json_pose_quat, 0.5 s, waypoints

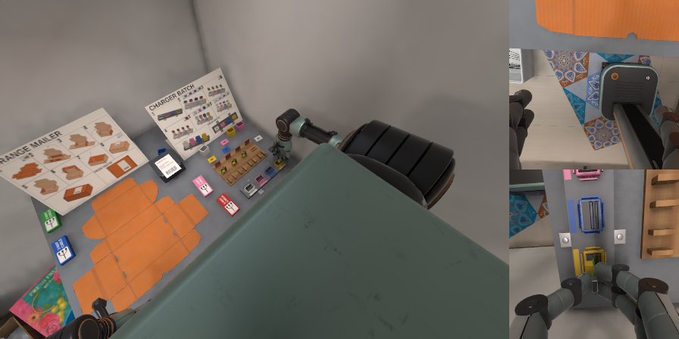R 373 -481 84, 1 0 -100, 100 -1 1, 0, tips 0 -9 145, 12 8 147, -12 8 147. L 251 269 141, 0 0 -100, 0 -100 0, 126, tips 0 75 145, 12 -74 147, -12 -74 147. Base. Camera 99 -47 816, 36 -35 -87, -69 -72 0
{"right": {"position": [0.373, -0.481, 0.084], "rotation": [0.001, 0.710, 0.704, 0.003], "gripper": 0.000, "thumb": [0.000, -0.009, 0.145], "index": [0.012, 0.008, 0.147], "middle": [-0.012, 0.008, 0.147]}, "left": {"position": [0.251, 0.269, 0.141], "rotation": [0.000, -1.000, 0.000, 0.001], "gripper": 0.126, "thumb": [0.000, 0.075, 0.145], "index": [0.012, -0.074, 0.147], "middle": [-0.012, -0.074, 0.147]}, "base": [0.000, 0.000, 0.000]}

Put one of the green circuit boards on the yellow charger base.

{"right": {"position": [0.372, -0.481, 0.077], "rotation": [0.017, 0.701, 0.713, 0.026], "thumb": [0.000, 0.000, 0.141], "index": [0.012, 0.002, 0.144], "middle": [-0.012, 0.000, 0.144]}, "left": {"position": [0.250, 0.269, 0.141]}}
